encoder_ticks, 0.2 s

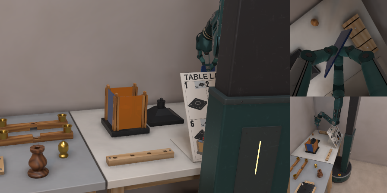R joints 19 0 108 24 -67 120, 471 -115 974, 24 -26 -94, -84 -55 -6, 1, tips 0 -11 153, 7 4 152, -7 4 152. Torso joints 845. Base. Camera -1012 539 1350, 92 -24 -31, -23 -97 5
2261,2043,3282,2320,1287,3414,1,0,-11,153,7,4,152,-7,4,152,845,0,0,2048

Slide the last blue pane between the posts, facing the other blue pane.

2224,2010,3372,2378,1193,3355,0,0,0,148,0,-3,147,1,-4,146,845,0,0,2048
